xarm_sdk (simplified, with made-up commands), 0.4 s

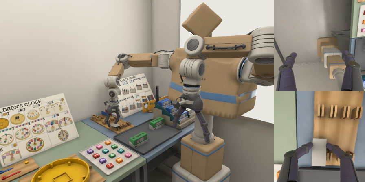R 316 -490 43, 2 -18 -98, -99 -11 0, 35, tips 0 -26 146, 0 26 147. L 367 180 273, 0 0 -100, 0 -100 0, 126, tips 0 75 146, 0 -74 147. Base. Camera 926 601 636, -58 -76 -29, -79 61 -3
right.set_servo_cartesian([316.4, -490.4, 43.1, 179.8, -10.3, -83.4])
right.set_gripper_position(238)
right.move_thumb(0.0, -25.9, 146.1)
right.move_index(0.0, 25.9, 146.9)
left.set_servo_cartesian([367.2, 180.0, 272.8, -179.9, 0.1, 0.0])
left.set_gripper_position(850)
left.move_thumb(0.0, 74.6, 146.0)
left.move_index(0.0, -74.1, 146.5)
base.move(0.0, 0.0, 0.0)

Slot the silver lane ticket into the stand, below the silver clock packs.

right.set_servo_cartesian([316.2, -480.7, 46.9, 179.6, -21.6, -83.8])
right.set_gripper_position(139)
right.move_thumb(0.0, -18.4, 144.4)
right.move_index(0.0, 14.4, 144.2)
left.set_servo_cartesian([367.7, 180.5, 272.5, -179.9, 0.1, 0.0])
base.move(0.0, -0.1, 0.0)
